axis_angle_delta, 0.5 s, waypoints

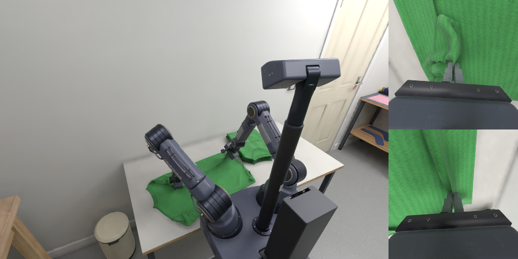R 567 -202 37, 47 0 -88, 88 8 46, 4. L 456 238 49, 37 0 -93, -91 17 -37, 4. Base. Camera -369 475 1016, 77 -34 -55, -41 -91 -1

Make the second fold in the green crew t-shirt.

right position: 0.0 0.0 0.5; rotation: -0.43 0.90 0.12 0.2; gripper: 4.4
left position: 0.0 0.0 -0.4; rotation: -0.09 0.98 0.20 0.3; gripper: 4.4
base: 0.0 0.0 0.0
